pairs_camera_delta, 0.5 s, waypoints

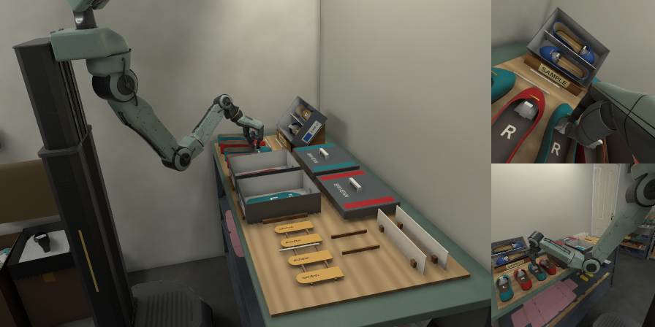R 46 -92 1863, 13 90 42, 99 -15 3, 0, tips 19 44 148, 22 67 151, 8 53 78, -13 50 70. Base. Camera 767, -7 -91 -41

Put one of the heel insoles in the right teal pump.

position x=-1 y=+0 z=+0 rotation rx=-0.2 ry=-0.4 rz=+0.4 grip=+6 thumb thumb_x=+0 thumb_y=-6 thumb_z=+0 index index_x=-1 index_y=+7 index_z=+0 middle middle_x=+0 middle_y=-1 middle_z=+3 ring ring_x=+0 ring_y=-1 ring_z=+4 | base forward=+0 left=+0 turn_left=+0.0
